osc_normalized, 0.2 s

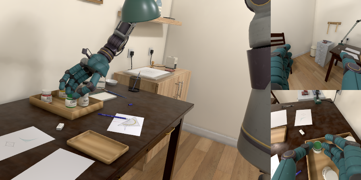R 195 -914 110, 70 -15 -70, -20 -98 1, 33, tips 0 -25 233, 37 49 234, 0 36 232, -37 49 234. L 671 31 213, 64 -76 -7, -75 -65 11, 202, tips 0 120 232, 37 -117 234, 0 -117 234, -37 -117 234. Camera 984 -170 460, -85 -45 -27, -49 86 12

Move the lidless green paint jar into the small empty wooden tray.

[0.111, 0.147, 0.113, -0.004, 0.004, 0.114, 0.82, 0.000, 0.000, 0.000, 0.000, 0.000, 0.000, 0.000, 0.000, 0.000, 0.000, 0.000, 0.000, 0.000, 0.000, 0.000, 0.000, 0.000, 0.000, -1.00, 0.000, 0.000, 0.000, 0.000, 0.000, 0.000, 0.000, 0.000, 0.000, 0.000, 0.000, 0.000]
